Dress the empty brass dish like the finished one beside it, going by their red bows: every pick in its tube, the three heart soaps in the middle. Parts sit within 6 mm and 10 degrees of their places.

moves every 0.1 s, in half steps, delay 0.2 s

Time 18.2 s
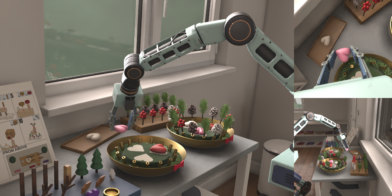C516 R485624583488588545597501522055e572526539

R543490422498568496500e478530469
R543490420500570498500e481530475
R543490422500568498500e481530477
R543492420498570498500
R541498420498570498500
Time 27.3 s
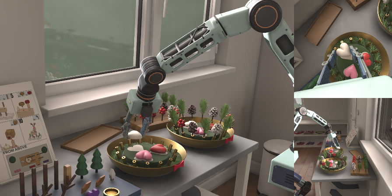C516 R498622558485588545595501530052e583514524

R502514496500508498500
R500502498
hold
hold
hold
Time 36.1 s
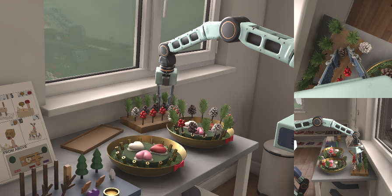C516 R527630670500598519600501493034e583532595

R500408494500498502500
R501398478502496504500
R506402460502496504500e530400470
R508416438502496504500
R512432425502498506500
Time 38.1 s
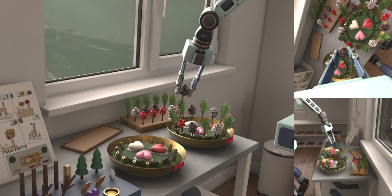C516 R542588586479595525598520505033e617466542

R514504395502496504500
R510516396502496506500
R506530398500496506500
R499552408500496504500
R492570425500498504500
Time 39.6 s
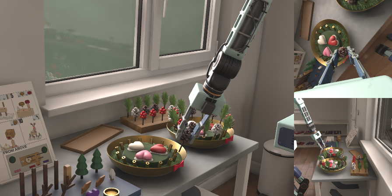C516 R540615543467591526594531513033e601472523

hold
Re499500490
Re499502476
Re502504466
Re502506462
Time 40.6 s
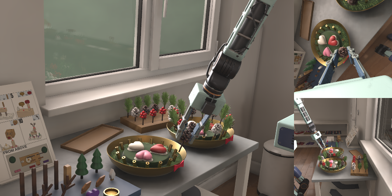C516 R540615543467591526594531513033e601474512

Re501504476
hold
R500498502
Re503502488
R498500500
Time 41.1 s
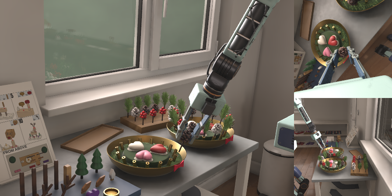C516 R540615543467591526594531513033e601475508

hold
R498502502500500502500
R498506504504500506500
R496508502504500508500
R496508500
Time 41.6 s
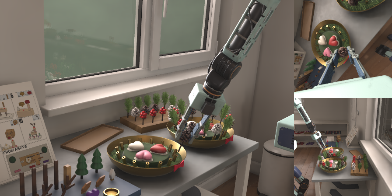C516 R540616543465590527594532513033e601477501

R496508504
R496510504
R496510500
R498508500
R500506502
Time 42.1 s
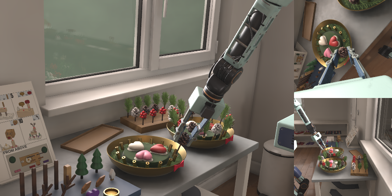C516 R539618543463589528593534513033e599480496

hold
hold
R502498500
R504492498
R506484498
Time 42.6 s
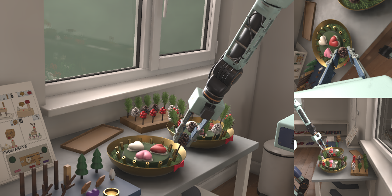C516 R538618544463589528593535513033e598481495

R506484498
hold
R500498500
hold
hold
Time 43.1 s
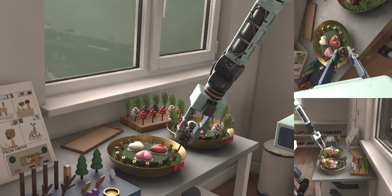C516 R540615543463589528593534513033e601478498

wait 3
R498508498502502500500
R496514498504502502500
R496514498
R500508500
hold
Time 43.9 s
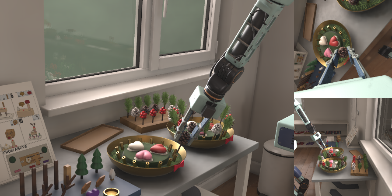C516 R539617543463588529593535513033e600481494

hold
hold
R498504500
R498506502500498498500
R498506502
R498506500500500500500
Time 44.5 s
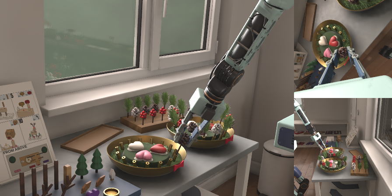C516 R539618543463588529593535513033e599482492

hold
hold
hold
R498510502
R494520502
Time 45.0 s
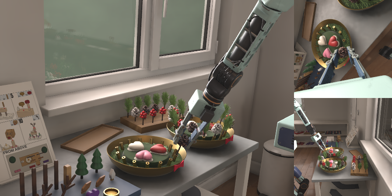C516 R538619543463588529593534514033e598483491

R494524502
R496518502500500500511
R498510502
hold
hold
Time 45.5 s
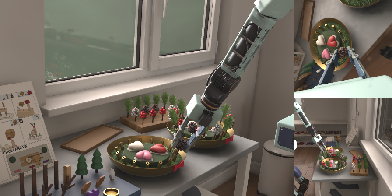C516 R537624544463588530593534514040e594488488

hold
hold
R506482496
R512462497
R519444513500502498500
R522438535498502494500
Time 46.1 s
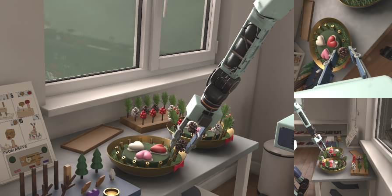C516 R537623543463588529593534514045e595487489

R516452563496502494500
R507474583496504494500
R503484592498504492500e498480606
R502484596498504492500e502488596
R504486598496504494500e505492590
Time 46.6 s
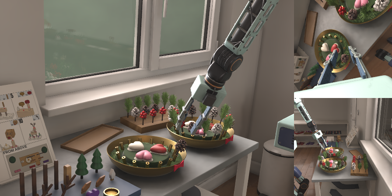C516 R542610555467590528595531511045e604472514

R504486604496504494500e505498584
R504484606496504492500
R506484609498504492500
R506486609498504492500
R506486605498504492500
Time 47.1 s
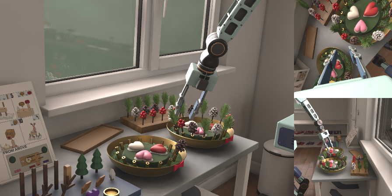C516 R543605585476593526597523506045e606471542

R506484609498506492500
R506486609496506494500
R504486604496504494500
R506484607498504494500
R504486604498504492500
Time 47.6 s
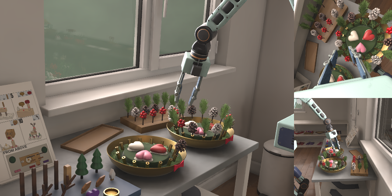C516 R544601614484596524599516501045e605475559

R506488607498504492500
R504494604498504494500
R504502606498504494500
R504518602498504492500
R504534596498504492500
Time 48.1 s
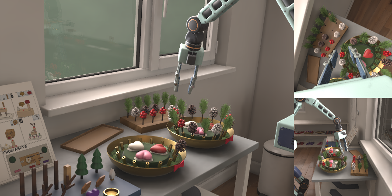C516 R545598639491597522600510498045e603483572

R505554584500504494500
R504574566500504494500
R501576544500504494500
R499562522500504496500
R500536508
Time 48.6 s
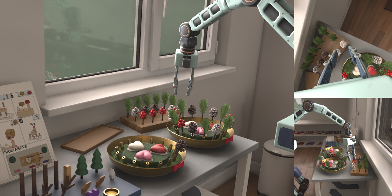C516 R547610663499598519600502494045e596502589

R500514502
hold
hold
hold
hold
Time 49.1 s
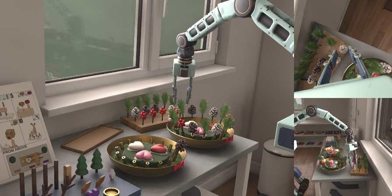C516 R547619667501598519600500493045e593509592

R500510500
R502524502
R502538504
R502546506
R502540504
R502530502
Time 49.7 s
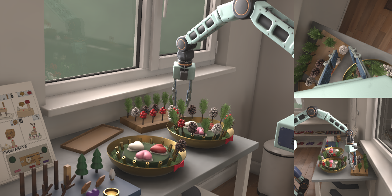C516 R547623667501598519600500493045e592512593

R502514500500500500500
hold
R500500500
R500500500500500500487
hold
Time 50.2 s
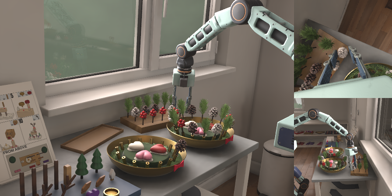C516 R547630668501598519600500493045e591516595

hold
hold
hold
R502500500500500498497
hold
hold
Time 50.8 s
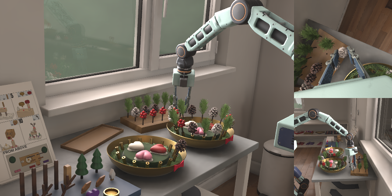C516 R547630668501598519600500493034e591516595

R502480500
R502456500
R500426500500498500500
R500402498502498500500e523446481
R497390488504498502500
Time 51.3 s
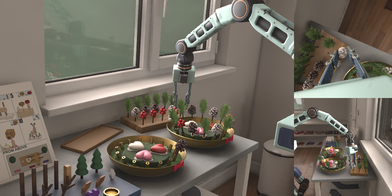C516 R547621668501598519600500493034e592511593

R495394476504498502500
R490400459504496502500
R489410441504496500500
R486424423504496500500
R485442411504498502500
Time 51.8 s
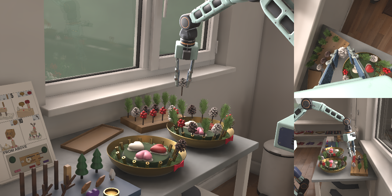C516 R546596661499597523600502496033e598496584

R486460401504498502500
R484474395504496500500
R482488391504496500500
R484500391504498502500
R484508391504498502500
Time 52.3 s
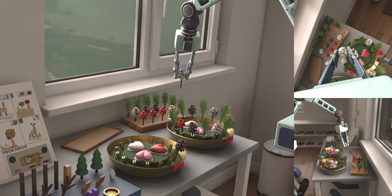C516 R542583632496596528600505499033e603477561

R484512393504496502500
R482518391504496502500
R484518393504496500500
R484520393502496500500
R482522391502498502500
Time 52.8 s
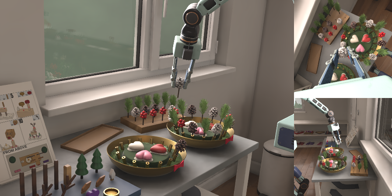C516 R538586605493594533600507502033e606472548

R484520393504498502500
R484520393504496502500
R484520393504496502500e494500470
R484520393504498502500e488504469
R486522393504498502500
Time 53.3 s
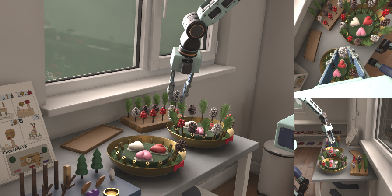C516 R533592575490592537599509506033e605470536

R484522393502496502500
R484522391502496502500
R484520393504496502500
R484522391504496502500
R484528395504496502500
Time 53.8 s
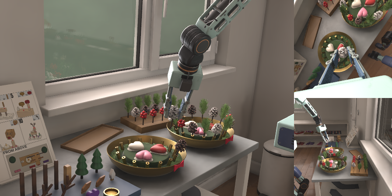C516 R528598543486590541599511510033e599473523

R483546409504496502500
R482562431504498502500
R484564465
R490550495500498502500
R498528506
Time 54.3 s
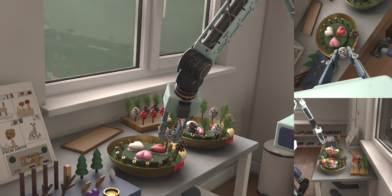C516 R524610522484588544599512512033e590480512

hold
R500500502500500500500
R500498502
hold
hold
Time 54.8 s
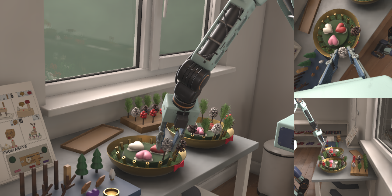C516 R523615523483588544598512513033e586484509

hold
R498504502502498504500
R496506504502498508500
R498508504
R498510504
R500510504
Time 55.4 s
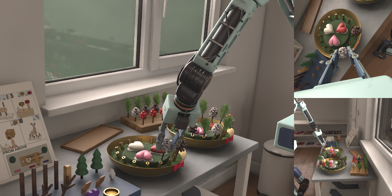C516 R523616523480587544598516514033e587485507

R500508502
R500508502
R498508502
R498506502
hold
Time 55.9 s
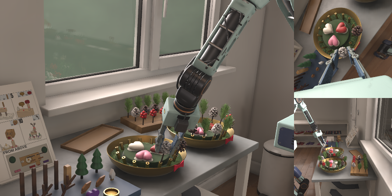C516 R522618524480587545598516514033e585486507

hold
hold
R500510502
R498518506
R498522508
R498518506500500500511
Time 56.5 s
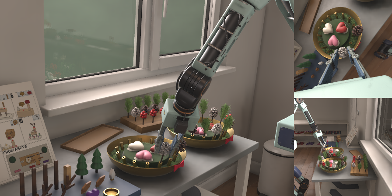C516 R522619525480587544598516514033e585487506

R500512504
hold
hold
hold
hold
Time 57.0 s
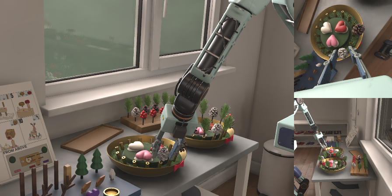C516 R522623526479587545598516514045e582489505

R502480492
R507460488
R508444506498496498500
R506440534498490496495
R502456568498488496500
R499476594498486494500
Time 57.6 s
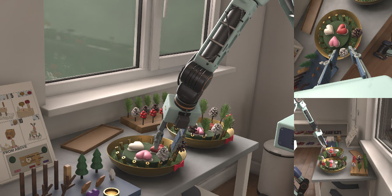C516 R523614526479588544598515516045e587484508

R494488606496486494500
R492488608496488494500
R494488608498488494500
R494488608498486496500
R494488604498486496500
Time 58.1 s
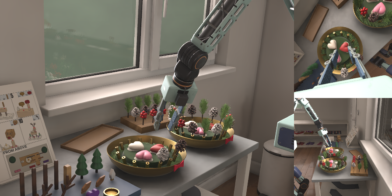C516 R522608556479590538595510529040e592477527

R494488606498486496500
R494488606496486496500
R494488606496486494500
R496488608498486494500
R494490606498486496500
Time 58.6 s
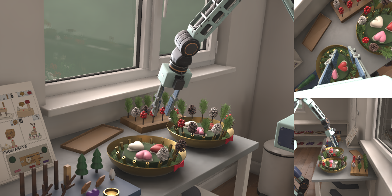C516 R521604585479592532591506541040e594477547

R494488606498486496500
R496490606498486496500
R494492608498486496500
R494498606498486496500e510536579
R492512604498486496500e504546578
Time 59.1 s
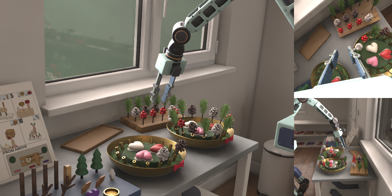C516 R519602614480594527585503552040e597483567

R492528602498486496500e496558576
R491552586498486494500e488568569
R490568568498488496500
R492566542500490498500
R495548518500494498500
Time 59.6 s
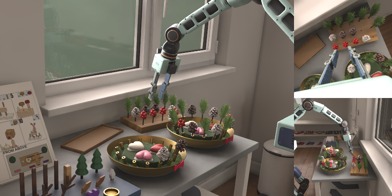C516 R517612638482596521578501563040e596500587

R498524504
R498508500502498500500
hold
hold
R500500500
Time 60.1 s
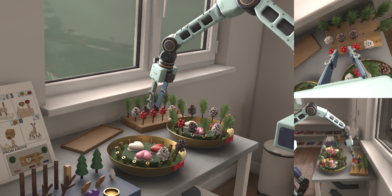C516 R516619641482596521575500566040e594505590

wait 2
R500510502
R502520502
R500532504498502502500
R498536504
R498534504500500500500
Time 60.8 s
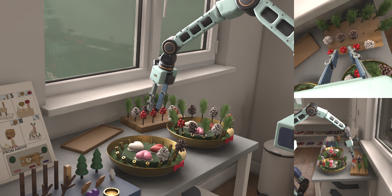C516 R516622641482596521576500565040e593507591

R498524502
R498512502
R500504502
hold
R500498500500500500486
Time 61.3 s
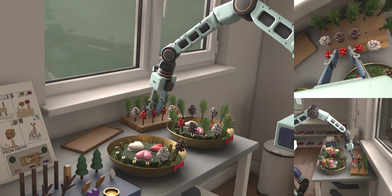C516 R516628642482596521576500565040e591511592

hold
R500500500
hold
hold
R500500500500500500496
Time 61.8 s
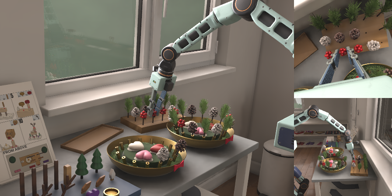C516 R516628642482596521576500565029e591511592

hold
hold
R500482500
R500462498
R497436490502500498500
R493424476502498496500
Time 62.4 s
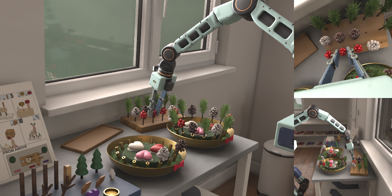C516 R516625642482596521576500565028e592508591

R483440443502496494500
R475470414502496494500
R472490400504496492500
R472494396504496492500e471478444
R470494396504496494500e473484448
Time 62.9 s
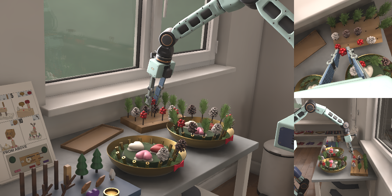C516 R513612630484596522574497567028e591499582

R472494402504496494500
R472494398504494492500
R472494398504494492500
R472494400502496494500
R472494400502496494500
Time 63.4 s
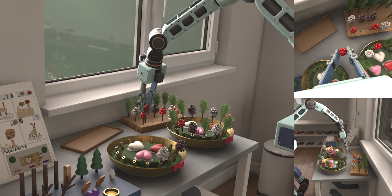C516 R504610600490596527570488570028e582494564

R472494398504496494500
R472496398504496494500
R470494398504496494500
R470494400504496494500
R472496398504494494500e471524454
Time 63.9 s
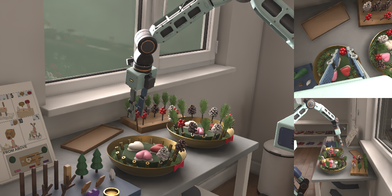C516 R497608575493595530567482572028e576495552

R472496398504494494500
R472494400504496494500
R472494398504496494500
R474504402504496494500
R477516411502496494500
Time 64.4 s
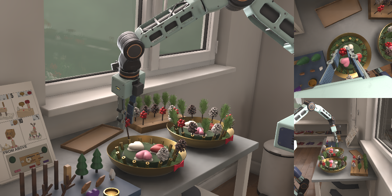C516 R488606544498594535563474574028e566504534

R489530447502496496500
R501536484
R506524502
hold
hold
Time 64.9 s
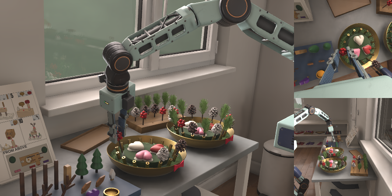C516 R485612529501593537559470575028e561512527

hold
hold
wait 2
R502506500502500498500
R504512500
R502512500
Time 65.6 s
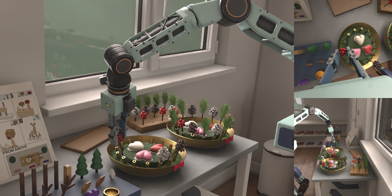C516 R485613529500593537559470575028e561511527

R502510502
R502510502
R502510502
R502506502
hold
